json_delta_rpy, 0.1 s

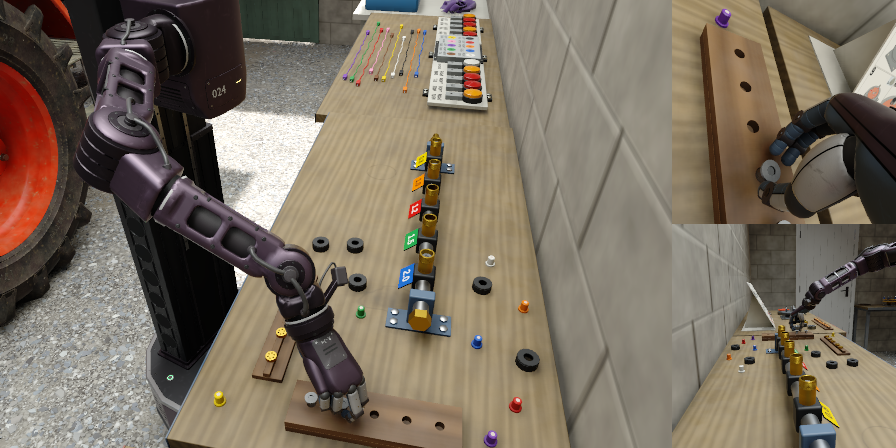R 596 -397 885, 0 0 -100, 91 -41 0, 22, tips 13 23 104, 20 58 105, 6 58 105, -8 34 55, -18 33 49. Base. Camera 784 -764 1495, -38 71 -60, 88 48 0

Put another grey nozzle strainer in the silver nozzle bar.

{"arm": {"position": {"x": 0.1, "y": 0.1, "z": -1.9}, "grip": 0.28, "thumb": {"thumb_x": 0.0, "thumb_y": -1.6, "thumb_z": 0.1}, "middle": {"middle_x": -1.0, "middle_y": 0.5, "middle_z": -0.2}}}
